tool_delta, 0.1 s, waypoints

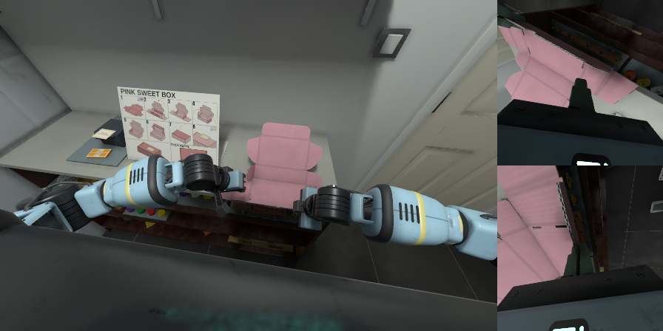R 166 545 276, -11 91 40, -15 38 -91, 3. L -25 496 330, 44 83 33, -90 41 15, 0. Base. Head 9 49. Camera 1418, 0 75 66, 100 0 0

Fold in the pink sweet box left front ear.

R501501500499500500497 L540525482500502500500 B500500500 E498500
